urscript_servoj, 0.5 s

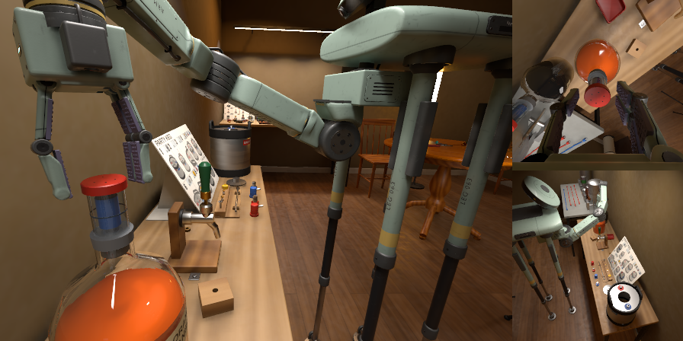R joints 2 113 -80 65 -63 102 125, 690 360 316, -10 14 -98, -82 -58 0, 62. Torso joints 612. Base. Camera 578 640 403, -19 -94 -29, -98 19 3
servoj([0.0334, 1.9768, -1.4049, 1.1327, -1.1056, 1.7860, 2.1762])
rq_move(124)
set_torso([0.612])
set_base([0.000, 0.000, 0.0000])

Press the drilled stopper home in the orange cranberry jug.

servoj([0.2928, 1.9853, -1.1553, 1.5552, -1.1748, 1.6659, 2.3635])
rq_move(96)
set_base([0.000, 0.000, -0.0001])
